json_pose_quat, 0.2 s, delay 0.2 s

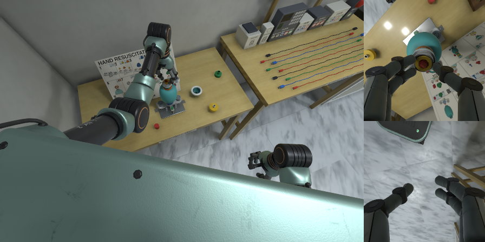R 268 -275 917, 0 0 -100, 92 40 0, 35, tips 0 -27 146, 12 25 147, -12 26 147. L 597 188 983, -3 -2 -100, 17 99 -2, 27, tips 0 22 146, 12 -22 147, -12 -21 146. Base. Camera 112 11 1605, 41 8 -91, 20 -98 0
{"right": {"position": [0.268, -0.275, 0.917], "rotation": [0.002, -0.547, -0.837, 0.000], "gripper": 0.035, "thumb": [0.000, -0.027, 0.146], "index": [0.012, 0.025, 0.147], "middle": [-0.012, 0.026, 0.147]}, "left": {"position": [0.597, 0.188, 0.983], "rotation": [0.016, -0.084, -0.996, 0.009], "gripper": 0.027, "thumb": [0.000, 0.022, 0.146], "index": [0.012, -0.022, 0.147], "middle": [-0.012, -0.021, 0.146]}, "base": [0.000, 0.000, 0.000]}

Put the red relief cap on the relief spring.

{"right": {"position": [0.269, -0.275, 0.917]}, "left": {"position": [0.584, 0.188, 1.001], "rotation": [0.017, -0.071, -0.997, 0.009], "gripper": 0.035, "thumb": [0.000, 0.026, 0.146], "index": [0.012, -0.026, 0.146], "middle": [-0.012, -0.025, 0.146]}}
